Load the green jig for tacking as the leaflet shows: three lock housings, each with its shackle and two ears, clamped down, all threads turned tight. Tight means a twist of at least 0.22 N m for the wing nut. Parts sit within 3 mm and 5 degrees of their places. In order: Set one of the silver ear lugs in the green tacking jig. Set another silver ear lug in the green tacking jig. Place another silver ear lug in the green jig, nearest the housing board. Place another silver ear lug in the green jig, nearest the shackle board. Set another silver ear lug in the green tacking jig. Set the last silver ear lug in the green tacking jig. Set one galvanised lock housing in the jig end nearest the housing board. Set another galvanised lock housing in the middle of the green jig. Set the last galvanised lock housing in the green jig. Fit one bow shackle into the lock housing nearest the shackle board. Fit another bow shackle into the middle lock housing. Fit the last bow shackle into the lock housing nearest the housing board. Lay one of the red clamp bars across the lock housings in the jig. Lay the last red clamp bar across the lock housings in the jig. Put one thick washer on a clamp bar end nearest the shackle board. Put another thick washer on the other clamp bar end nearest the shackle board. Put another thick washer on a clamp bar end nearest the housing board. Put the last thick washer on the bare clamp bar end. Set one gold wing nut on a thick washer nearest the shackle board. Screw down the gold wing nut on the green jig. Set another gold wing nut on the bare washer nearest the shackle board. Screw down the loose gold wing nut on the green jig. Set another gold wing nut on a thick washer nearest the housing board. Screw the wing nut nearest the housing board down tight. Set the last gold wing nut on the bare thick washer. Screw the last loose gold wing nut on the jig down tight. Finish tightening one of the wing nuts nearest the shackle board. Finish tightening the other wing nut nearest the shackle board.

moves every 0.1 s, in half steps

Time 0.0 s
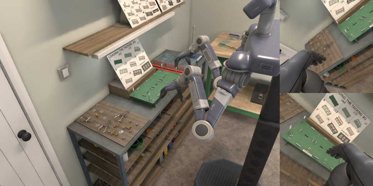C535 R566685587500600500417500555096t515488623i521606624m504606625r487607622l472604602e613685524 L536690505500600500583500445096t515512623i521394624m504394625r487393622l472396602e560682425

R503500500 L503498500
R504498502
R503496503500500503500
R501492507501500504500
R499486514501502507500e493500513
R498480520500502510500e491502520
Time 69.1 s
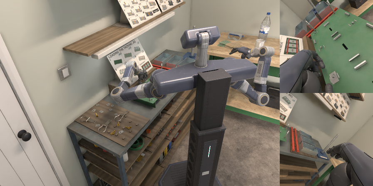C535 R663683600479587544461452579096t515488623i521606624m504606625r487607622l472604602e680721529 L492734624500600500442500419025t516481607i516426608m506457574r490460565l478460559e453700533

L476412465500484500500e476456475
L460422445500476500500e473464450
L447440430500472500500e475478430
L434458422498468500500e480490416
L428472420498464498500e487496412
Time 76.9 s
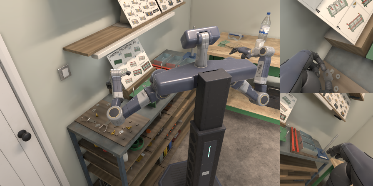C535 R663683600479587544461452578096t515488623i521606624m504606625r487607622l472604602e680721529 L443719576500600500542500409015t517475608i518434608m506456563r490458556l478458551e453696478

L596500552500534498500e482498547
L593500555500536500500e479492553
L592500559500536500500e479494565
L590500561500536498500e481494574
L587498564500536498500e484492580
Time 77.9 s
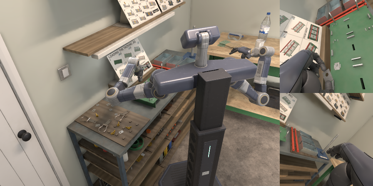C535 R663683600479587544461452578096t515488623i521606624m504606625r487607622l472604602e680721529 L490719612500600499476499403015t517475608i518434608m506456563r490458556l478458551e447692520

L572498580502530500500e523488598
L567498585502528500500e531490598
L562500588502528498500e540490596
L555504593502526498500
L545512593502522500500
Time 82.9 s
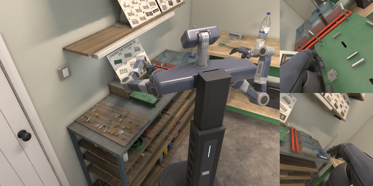C535 R663683600479587543461452579096t515488623i521606624m504606625r487607622l472604602e680721529 L510737651500600500444500417025t516481606i517425607m506456574r490459565l478461559e466695557

L439468429e447500436
L432476419e449508427
L431482417e454510422
L429484416e461510419
L429488416e467510418
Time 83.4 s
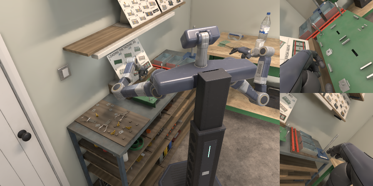C535 R663683600479587544461452578096t515488623i521606624m504606625r487607622l472604602e680721529 L491730629500600500444500417025t516481606i517425607m506456574r490459565l478461560e453696536

L429492416e474512417
L429494415e480512416
L429494415e486512418
L431496415e492510419
L429498416e497510422
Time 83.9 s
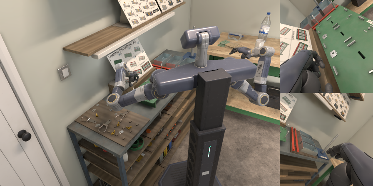C535 R663683600479587544461452578096t515488623i521606624m504606625r487607622l472604602e680721529 L472728606500600500444500417025t516481606i517425607m506456574r490459565l478461560e448700513

L429500416e503510425
L431502417e506508428
L431502417498500498500
L429504416498498498500
L429506416497492495500
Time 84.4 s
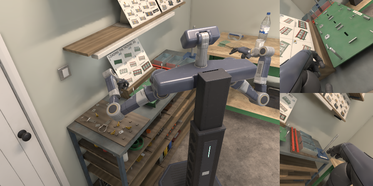C535 R663683600479587544461452578096t515488623i521606624m504606625r487607622l472604602e680721529 L453729584501600500445501417025t516481606i517425607m506456574r490459565l478461560e451703493

L429508417493486493500e513498445
L429510416492482488500e512494451
L427510416491476486500e513496458
L427512416491472484500e513496464
L427516418491472482500e510494469
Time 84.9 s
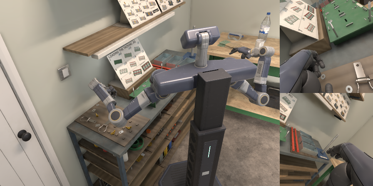C535 R663683600479587544461452578096t515488623i521606624m504606625r487607622l472604602e680721529 L434732561513599495462500408025t516481606i517425607m506456574r490459565l478461560e455703480

L429520418492472480500e509494477
L429522416494470480500e505494483
L431526419496472481500e502492488
L431534419496474481500
L437542426497476485500
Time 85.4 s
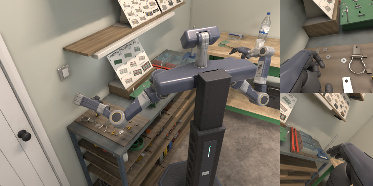C535 R663683600479587544461452578096t515488623i521606624m504606625r487607622l472604602e680721529 L415739539533594496487501401025t516481606i517425607m506456574r490459565l478461560e456701476

L445550436498480487500
L461552451498486491500
L479546473499492496500
L492532488498496498500
L499514496
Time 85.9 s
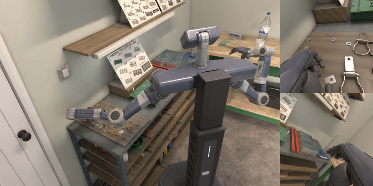C535 R663683600479587544461452578096t515488623i521606624m504606625r487607622l472604602e680721529 L406751528541591500499500400025t516481606i517425607m506456574r490459565l478461560e454702481

hold
hold
hold
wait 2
L502498500
hold
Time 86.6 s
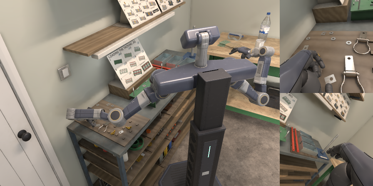C535 R663683600479587544461452578096t515488623i521606624m504606625r487607622l472604602e680721529 L406751528541591499499500400025t516481606i517425607m506456574r490459565l478461560e454702481

hold
hold
L504510501
L505520503t500497500i500503500m500500499l501500499
L506530501502498500500m500500501l501500500
L504532501t500499500i500502500
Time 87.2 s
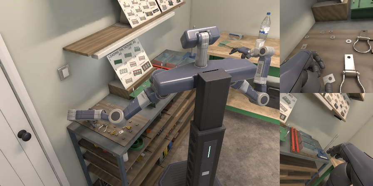C535 R663683600479587544461452578096t515488623i521606624m504606625r487607622l472604602e680721529 L407755529541591500500500400022t516479606i517427607m506456573r490459565l479461559e455704481

L502526498t500496499i500504499m500500498r500500499l500500498
L500518500t500501500i500501500m499500500r500501501l500499500
Lt500498500i500504500m500500499r500501500l500500499
L502502500t501500501i500500501m500500501r500500501l500500501
L502500498t500498500i500502500
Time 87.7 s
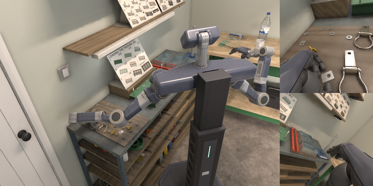C535 R663683600479587544461452578096t515488623i521606624m504606625r487607622l472604602e680721529 L407760529541591501500500400018t516477606i517431607m506456573r490460566l479461559e455706482

Lt501500500i500498500m500500501e499494496
hold
hold
hold
hold
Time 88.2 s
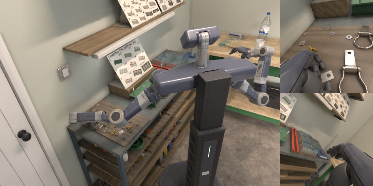C535 R663683600479587544461452578096t515488623i521606624m504606625r487607622l472604602e680721529 L407760529541591500500500400019t517476606i517429607m506456574r490460566l479461559e455705482

hold
Lt499501500
Lt500496500i500505500
hold
Li500505500
Lt500498500i501505500
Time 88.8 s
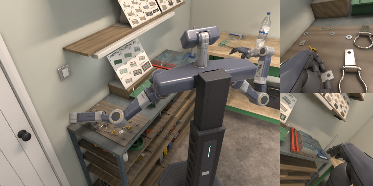C535 R663683600479587544461452578096t515488623i521606624m504606625r487607622l472604602e680721529 L407760529541591500500500400013t518473606i517434608m506456574r490460566l479461559e455705482

Lt500498500i501505500
Lt500498500i501505500
Lt500497500i500505500
Lt500499500i499500500
Lt500498499i500503498m500500499r500500499
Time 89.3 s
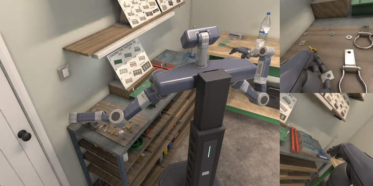C535 R663683600479587544461452578096t515488623i521606624m504606625r487607622l472604602e680721529 L407760529541591500500500400009t518471606i518438608m506456574r490460566l479461559e455705482

Lt500495498i501505497m500500497r500500497l500500498
Lt500494497i501508496l501500497
Lt500494497m500500497r500500497
L500496498t500493497i502510496m500500497r500500497l501499497
L500488498m500500497r500500497
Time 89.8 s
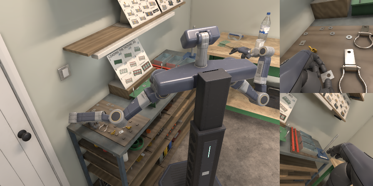C535 R663683600479587544461452578096t515488623i521606624m504606625r487607622l472604602e680721529 L407759529541591500500500400008t518470607i518438608m506456569r490460562l479460556e455705482

L502480498m500500497r500500497l500500498
L502470498t500492496m500500497r500499497l500500498
L502458500
L507440505m500500497r500499497l500499498
L518424512
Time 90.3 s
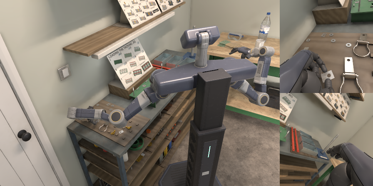C535 R663683600479587544461452578096t515488623i521606624m504606625r487607622l472604602e680721529 L407750530541591500500500400008t518470607i518438609m506456566r490459558l479460553e455703479

L531412520500496500500e509484465
L542412533500492500500m500499498r500499499l500499499e513490464
L557424544500490500500e516500469
L565438554500490498500e518514479
L571450561500488498500e517530495
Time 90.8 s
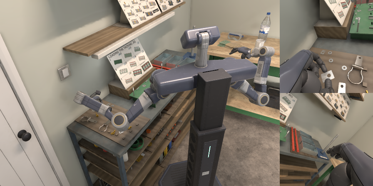C535 R663683600479587544461452578096t515488623i521606624m504606625r487607622l472604602e680721529 L422728541540591503508500400009t518470607i518438609m506455563r490458556l478458551e459702471

L575460566500486498500e517540505
L576468568500486498500e515542515
L576476568500486500500e514554531
L576482570502484500500e515564550
L577486573502484498500e516560554
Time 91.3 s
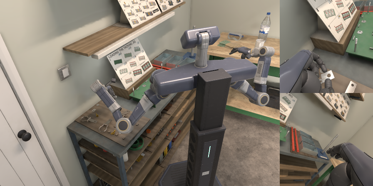C535 R663683600479588544461452579096t515488623i521606624m504606625r487607622l472604602e680721529 L442721561539591509522500402009t518470607i518438609m506455563r490458556l478458551e463715477

L577488573500484498500e512544553
L575492574500482500500e509536555
L573494574500482500500e504526550
L573494574500482498500e495514544
L573496576500480500500e489504545
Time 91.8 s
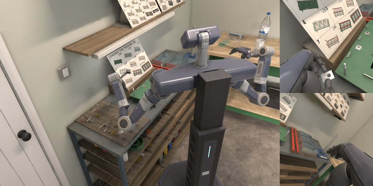C535 R663683600479588544461452579096t515488623i521606624m504606625r487607622l472604602e680721529 L460719580538591515536500407009t518470607i518438609m506455563r490458556l478458551e464724491

L573498576500480500500e488500551
L570498577502480500500e486494558
L570498579502480498500
L568500579500480498500
L568500579500482500500
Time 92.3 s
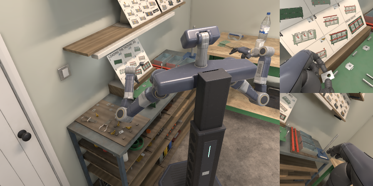C535 R663683600479588544461452579096t515488623i521606624m504606625r487607622l472604602e680721529 L479719602535591521552500415009t518470607i518438609m506455563r490458556l478458551e460722509

L566498580502482500500
L565498582502480500500e501472598
L563500584500480500500e508468602
L561500584500482500500e519470600
L561502584502484498500e530472596
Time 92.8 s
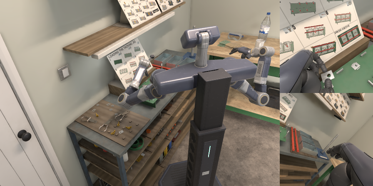C535 R663683600479588544461452579096t515488623i521606624m504606625r487607622l472604602e680721529 L498719628530591527567500426009t518470607i518438609m506455563r490458556l478458551e462714536

L561502584502484500500
L558504585502484500500
L559504585502484500500
L558506587500486500500e560466579
L556510587500488500500e563464572
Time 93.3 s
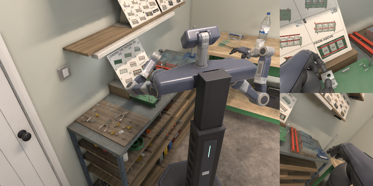C535 R663683600479587544461452579096t515488623i521606624m504606625r487607622l472604602e680721529 L514721652526592531577500436009t518470607i518438609m506455563r490458556l478458551e475706559

L552514586502488500500e569466565
L552518586502488498500
L550526585502490498500
L546536578502492500500
L534548566
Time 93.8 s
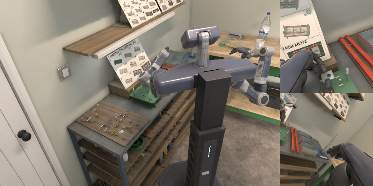C535 R663684600479587544461452579096t515488623i521606624m504606625r487607622l472604602e680721529 L528728675523591534582500443009t518470607i518438609m506455563r490458556l478458551e497698575

L524554545500498500500
L510552522
L499538506
L495520497
hold
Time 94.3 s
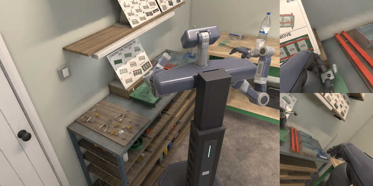C535 R663683600479587544461452578096t515488623i521606624m504606625r487607622l472604602e680721529 L531738680523591533583500444009t518470607i518438609m506455563r490458556l478458551e506698577

hold
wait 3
L495498497
hold
hold
hold
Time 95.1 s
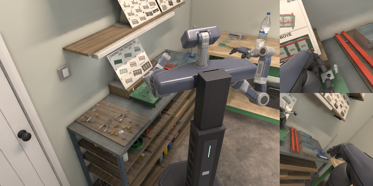C535 R663683600479587544461452579096t515488623i521606624m504606625r487607622l472604602e680721529 L530738680523591534583500444009t518470607i518438609m506455563r490458556l478458551e506699577

L499504496500502500500
L501510494
L501514494500504500500
L501514494
hold
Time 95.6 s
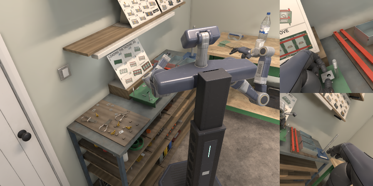C535 R663683600479587544461452579096t515488623i521606624m504606625r487607622l472604602e680721529 L531742679523592533581500442009t518470607i518438609m506455563r490458556l478458551e505700576

hold
L498498498
hold
L498500498
L496504497
L496508497
L496510497
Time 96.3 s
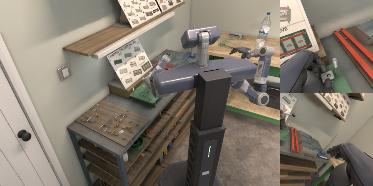C535 R663683600479587544461452579096t515488623i521606624m504606625r487607622l472604602e680721529 L531743679523592533581500442009t518470607i518438609m506455563r490458556l478458551e505701576

L498508498t499492496r499499499
L498504498
hold
L498500498
Le498492502
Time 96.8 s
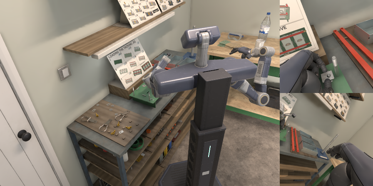C535 R663683600479587544461452578096t515488623i521606624m504606625r487607622l472604602e680721529 L531744680523591533581500442009t517470607i518438609m506455563r490457556l478458551e505701576

hold
hold
Lt500494497i501507496
Lt500498499i500503499
Lt500501500i500499500
Lt500503500i500498500
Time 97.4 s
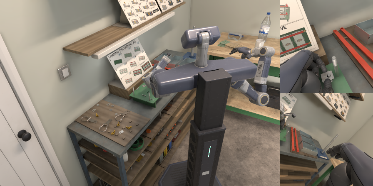C535 R663683600479587544461452578096t515488623i521606624m504606625r487607622l472604602e680721529 L531744680523591533581500442009t517470607i518438609m506455563r490457556l478458551e505700576

Lt500504501i500496500
L498500498t500505500i500494500
Lt500506501i499492500m500501505r500502504l501502502
Lt499505500i498492499m500502507r500501504l501503503
Lt499500499m500502508r500502507l500502506
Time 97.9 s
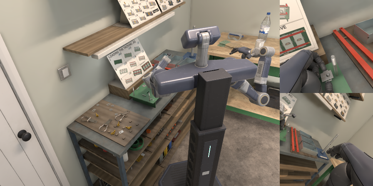C535 R663683600479587544461451578096t515488623i521606624m504606625r487607622l472604602e680721529 L532744679523591533581500442018t517478608i518433608m506457567r490459559l479460553e505701576

Lt500498499m500500506l500501504
L490500498500500498500i499496500m500499504r500500504
Lm500499503r500500502l501500502
Lt500499500r500500502
Lr500500502l501500502
hold
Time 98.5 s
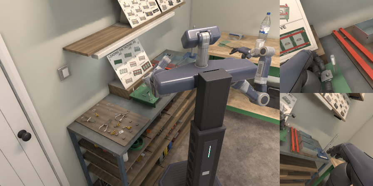C535 R663683600479587544461452578096t515488623i521606624m504606625r487607622l472604602e680721529 L532744679524591533581500441017t517475607i517431607m506457574r490460565l479461558e505701576

L490500500t500502500i499494501
L490492500
L490480498
L491466496i499495501
L493452493498502500500
L493438474495508503500i500501500
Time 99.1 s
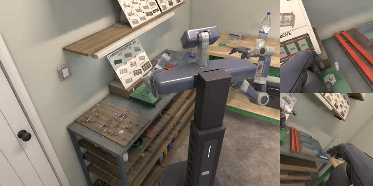C535 R663683600479588543461452578096t515488623i521606624m504606625r487607622l472604602e680721529 L530739679524591533581500442021t517477607i516425608m506457574r490459566l479461559e503699576

L487434451493516507500i500504500
L481442431490522510500
L475454420485526511500e435498477
L473466413483532515500e434498473
L473474409482534517500e439500469
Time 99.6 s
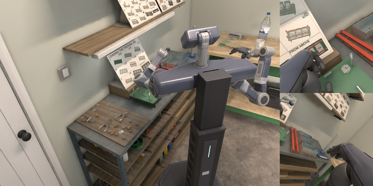C535 R663683600479587544461452578096t515488623i521606624m504606625r487607622l472604602e680721529 L525724661519596518567501426020t517477607i517429608m506457574r490459566l479461559e487698571

L476482407484534519500e444504466
L476486405486534520500e446506463
L474490403488534520500e447502461
L474492405488530518500
L477496412491524515500
